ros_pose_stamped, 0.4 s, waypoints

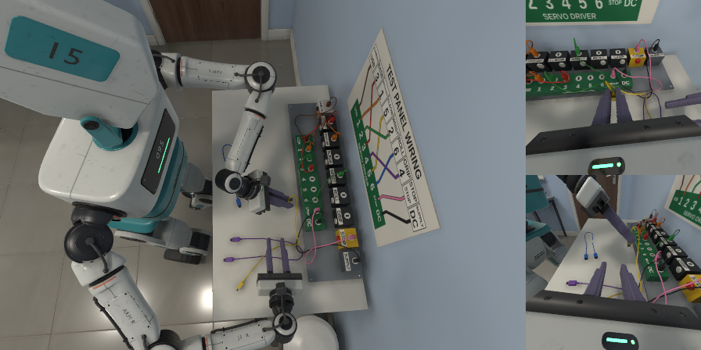R 472 -137 124, -19 88 -44, 98 16 -10, 33. L 496 2 133, 71 6 -70, 22 -97 14, 11. Base. Camera 446 -267 1069, -5 35 -93, 99 16 1
right_pose: {position: {x: 0.4721, y: -0.1369, z: 0.1236}, orientation: {x: -0.569, y: -0.630, z: -0.308, w: 0.430}}
right_gripper: {position: 0.0330}
left_pose: {position: {x: 0.4959, y: 0.0017, z: 0.1331}, orientation: {x: 0.913, y: 0.130, z: 0.387, w: 0.022}}
left_gripper: {position: 0.0110}
base: {forward: 0.0000, left: 0.0000, turn_left: 0.000}

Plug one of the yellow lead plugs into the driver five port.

right_pose: {position: {x: 0.4199, y: -0.2120, z: 0.1231}, orientation: {x: -0.699, y: -0.639, z: -0.161, w: 0.278}}
left_pose: {position: {x: 0.5180, y: 0.0731, z: 0.1193}, orientation: {x: 0.917, y: 0.111, z: 0.381, w: -0.022}}
left_gripper: {position: 0.0001}
base: {forward: 0.0000, left: 0.0001, turn_left: 0.000}
